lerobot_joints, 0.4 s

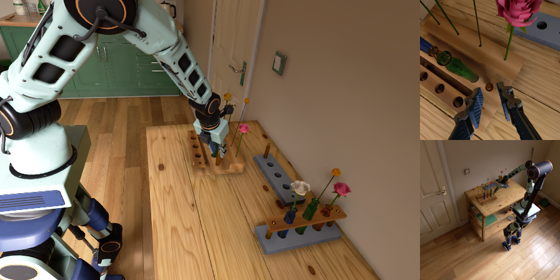R joints 34 41 46 119 140 -14 -10, 538 112 955, 31 32 -90, 71 -70 0, 30. Torso joints 427. Base. Camera 319 -539 1491, 22 78 -58, 97 -21 9
{"j1.pos": 34.3, "j2.pos": 41.0, "j3.pos": 45.6, "j4.pos": 118.5, "j5.pos": 140.2, "j6.pos": -13.9, "j7.pos": -9.6, "grip.pos": 22, "t1.pos": 427.2, "forward.pos": 0.0, "left.pos": 0.0, "turn_left.pos": 0.0}

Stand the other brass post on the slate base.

{"j1.pos": 27.6, "j2.pos": 43.9, "j3.pos": 39.2, "j4.pos": 116.4, "j5.pos": 137.7, "j6.pos": -10.3, "j7.pos": -6.5, "grip.pos": 22, "t1.pos": 427.3, "forward.pos": 0.0, "left.pos": -0.2, "turn_left.pos": 0.0}
